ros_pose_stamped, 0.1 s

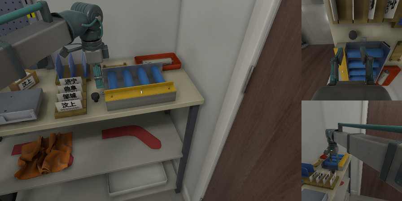R 525 551 97, 0 0 -100, -1 100 0, 48. Base. Camera 562 -89 522, 18 74 -65, 97 -23 1
pose: {position: {x: 0.5250, y: 0.5506, z: 0.0974}, orientation: {x: -0.006, y: 1.000, z: -0.001, w: 0.002}}
gripper: {position: 0.0480}
base: {forward: 0.0000, left: 0.0000, turn_left: 0.000}

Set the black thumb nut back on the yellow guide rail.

pose: {position: {x: 0.4994, y: 0.5555, z: 0.0699}, orientation: {x: -0.006, y: 1.000, z: 0.000, w: 0.000}}
base: {forward: 0.0000, left: -0.0001, turn_left: 0.000}
